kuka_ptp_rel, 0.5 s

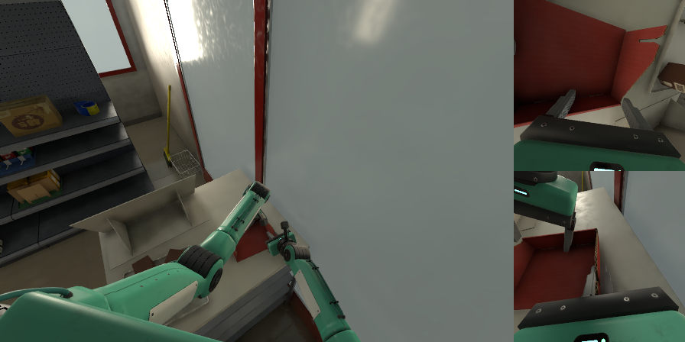R joints 12 -4 -27 64 27 -24 148, 616 60 18, 63 52 -57, 65 -76 2, 4. L joints 34 -6 -12 45 -17 -100 48, 607 202 39, -27 39 -88, -51 72 47, 90. Torso joints 910. Base. Head 12 44. Camera 133 18 865, 70 15 -70, 21 -98 0

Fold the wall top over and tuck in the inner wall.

R: PTP_REL {A1 -0.04, A2 -0.02, A3 0.03, A4 0.06, A5 -0.08, A6 -0.03, A7 0.02}
R: GRIP(0.0)
L: PTP_REL {A1 -0.14, A2 0.06, A3 -0.42, A4 0.25, A5 -0.03, A6 0.35, A7 -0.85}
L: GRIP(91.9)
